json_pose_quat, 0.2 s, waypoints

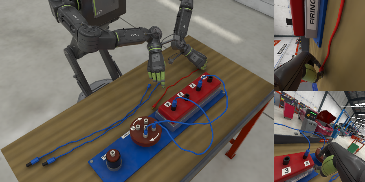R 603 -73 199, 39 -7 -92, 64 -70 33, 16, tips 15 25 124, 15 69 125, 6 44 72, -10 41 65, -22 40 59. L 555 335 14, 11 69 -71, -99 16 0, 3, tips 15 -34 124, 16 -60 125, 7 -45 63, -10 -43 56, -22 -42 51. Base. Camera 1078 -662 1004, -49 44 -76, 67 75 0
{"right": {"position": [0.603, -0.073, 0.199], "rotation": [0.111, 0.905, 0.373, 0.173], "gripper": 0.016, "thumb": [0.015, 0.025, 0.124], "index": [0.015, 0.069, 0.125], "middle": [0.006, 0.044, 0.072], "ring": [-0.010, 0.041, 0.065], "little": [-0.022, 0.040, 0.059]}, "left": {"position": [0.555, 0.335, 0.014], "rotation": [0.289, -0.598, 0.706, 0.247], "gripper": 0.003, "thumb": [0.015, -0.034, 0.124], "index": [0.016, -0.060, 0.125], "middle": [0.007, -0.045, 0.063], "ring": [-0.010, -0.043, 0.056], "little": [-0.022, -0.042, 0.051]}, "base": [0.000, 0.000, 0.000]}

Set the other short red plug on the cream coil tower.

{"right": {"position": [0.591, -0.065, 0.181], "rotation": [0.136, 0.881, 0.436, 0.124], "middle": [0.006, 0.044, 0.074], "ring": [-0.010, 0.040, 0.066], "little": [-0.021, 0.039, 0.060]}, "left": {"position": [0.555, 0.335, 0.013], "gripper": 0.000, "thumb": [0.017, -0.043, 0.122], "index": [0.017, -0.052, 0.123], "ring": [-0.010, -0.044, 0.055], "little": [-0.022, -0.041, 0.051]}}
